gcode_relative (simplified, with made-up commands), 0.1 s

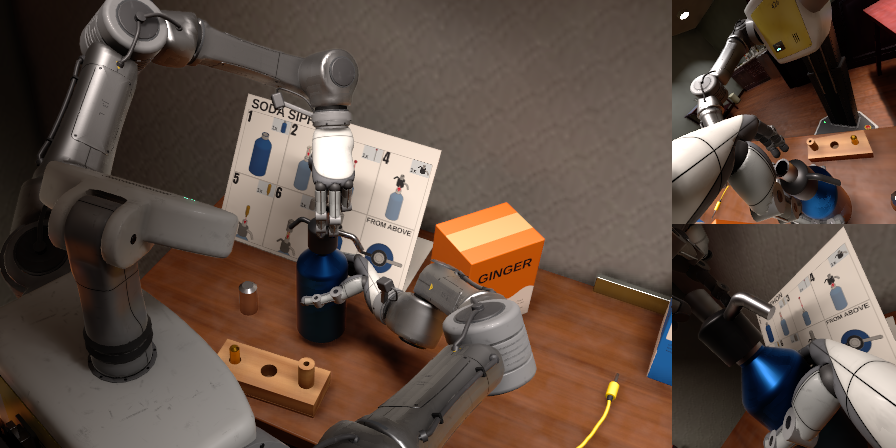R 572 271 125, -58 77 -26, 80 60 1, 77, tips 10 -1 133, 26 94 136, 8 91 137, -10 96 132. L 581 256 278, -1 1 -100, 59 81 0, 67, tips 12 -9 134, 26 -93 136, 7 -93 136, -11 -43 71. Base. Camera -215 -567 1212, 54 54 -64, 72 -69 3

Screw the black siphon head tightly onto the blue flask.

T1 G91 G1 X0.0 Y0.0 Z0.0 A0.0 B0.0 C0.0 S62.1
T2 G91 G1 X0.3 Y-0.2 Z-3.8 A-0.1 B0.1 C2.3 S67.6
